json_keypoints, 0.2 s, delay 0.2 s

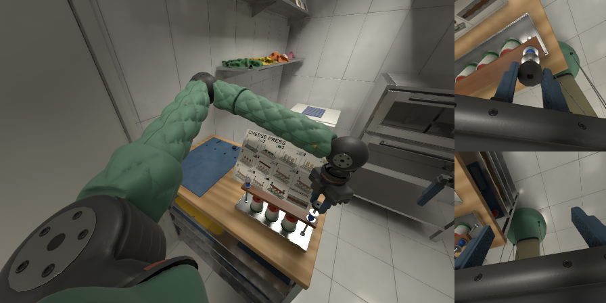R 670 -216 1199, 0 0 -100, 0 -100 0, 110. L 563 46 1109, 0 0 -100, -61 -79 0, 32. Base. Head 42 34. Camera 131 58 1541, 61 55 -57, 67 -74 -1
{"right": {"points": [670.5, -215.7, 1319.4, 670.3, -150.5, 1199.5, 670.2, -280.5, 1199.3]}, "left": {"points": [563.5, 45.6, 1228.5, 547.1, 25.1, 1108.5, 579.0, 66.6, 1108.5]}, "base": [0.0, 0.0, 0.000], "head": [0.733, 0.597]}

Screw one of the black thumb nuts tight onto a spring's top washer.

{"right": {"points": [669.9, -215.9, 1319.8, 669.7, -150.8, 1199.8, 669.6, -280.8, 1199.7]}, "left": {"points": [563.0, 45.2, 1216.5, 549.3, 27.9, 1096.5, 576.4, 63.1, 1096.5]}}
